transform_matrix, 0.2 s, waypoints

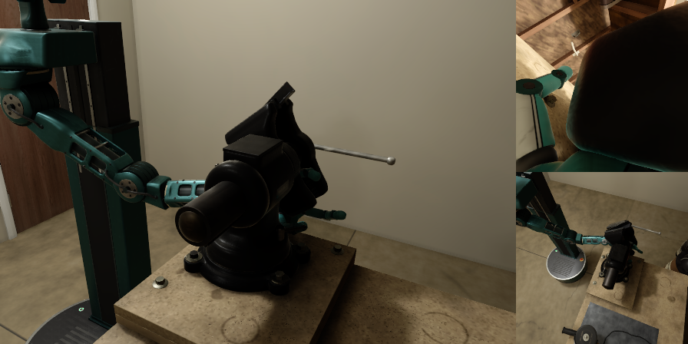R 26 769 1024, 46 80 39, 64 -60 48, 98, tips 0 -58 152, 50 29 153, -48 28 153. Camera 681 960 1372, -83 -41 -38, -46 89 3
matrix: -0.615 0.637 0.464 0.026 -0.025 -0.604 0.797 0.769 0.788 0.479 0.387 1.024; gripper: 0.098; thumb: 0.000 -0.058 0.152; index: 0.050 0.029 0.153; middle: -0.048 0.028 0.153

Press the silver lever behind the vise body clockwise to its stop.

matrix: -0.640 0.637 0.430 0.025 -0.019 -0.572 0.820 0.772 0.768 0.517 0.379 1.026; gripper: 0.120; thumb: 0.000 -0.063 0.152; index: 0.061 0.035 0.151; middle: -0.062 0.035 0.152
